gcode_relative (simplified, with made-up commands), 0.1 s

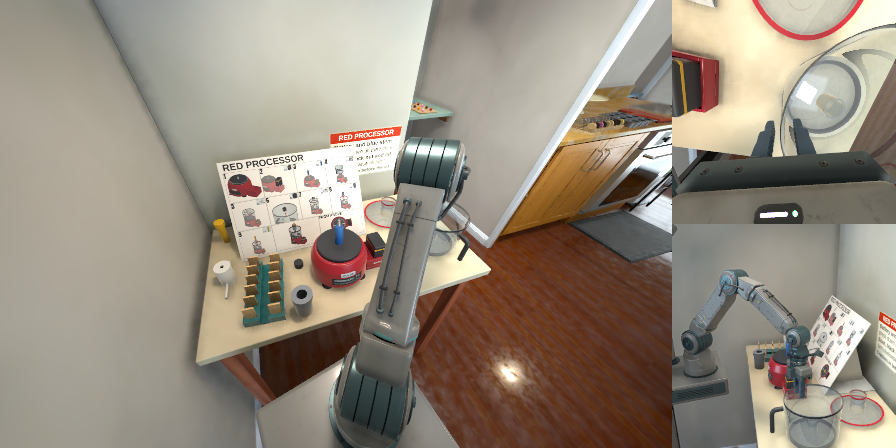R 387 -465 125, 1 -5 -100, 11 -99 5, 26. Base. Camera -2 110 684, 66 -36 -66, -48 -88 0

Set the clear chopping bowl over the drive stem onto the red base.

G91 G1 X0.0 Y0.0 Z0.0 A0.0 B0.0 C0.0 S0.7
